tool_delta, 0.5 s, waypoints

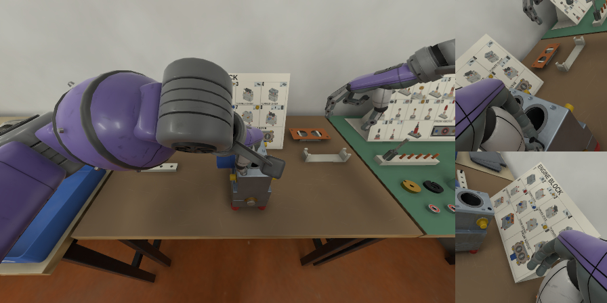R 317 223 347, 0 100 0, -71 0 71, 71, tips 15 4 124, 24 89 125, 6 89 125, -10 40 66. L 40 267 218, 2 100 3, -50 3 -86, 0, tips 15 -37 124, 16 -56 125, 7 -45 63, -10 -43 55. Base. Head 0 45. Camera 1266, 0 71 71, 100 0 0

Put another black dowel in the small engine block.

R500500500500500500501t500500500i500500500m500500500r500500500 L500501509500500500500t502488497i502513495m500500500r500501501 E500500
